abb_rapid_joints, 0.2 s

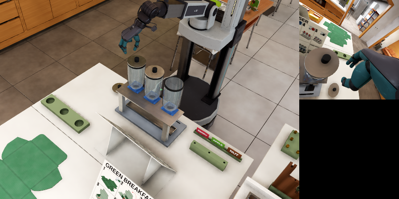R joints -1 110 158 -16 -76 25, 757 -17 1176, 1 0 -100, 91 -41 1, 41, tips 15 20 122, 24 76 123, 6 76 123, -9 31 78, -18 32 70. Torso joints 654. Base. Camera 1637 780 2067, -55 -40 -73, -64 77 6
MoveAbsJ [-1.3,110.3,157.6,-15.5,-76.0,24.8], vmax, fine, tool0;
g_MoveTo 41.0;
Set_thumb [15.0,19.7,122.0];
Set_index [24.0,75.8,122.9];
Set_middle [6.1,75.7,123.1];
Set_ring [-8.5,31.4,78.0];
Set_little [-18.4,32.1,70.3];
Set_torso [654.4];
Set_base [0.0,0.0,0.0];

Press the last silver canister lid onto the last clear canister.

MoveAbsJ [0.7,106.6,136.5,-16.6,-73.1,26.7], vmax, fine, tool0;
g_MoveTo 40.7;
Set_thumb [15.0,20.2,122.0];
Set_index [24.0,75.9,122.9];
Set_middle [6.1,75.8,123.1];
Set_ring [-8.5,31.3,77.7];
Set_little [-18.2,32.3,70.8];
Set_base [0.0,0.1,0.0];
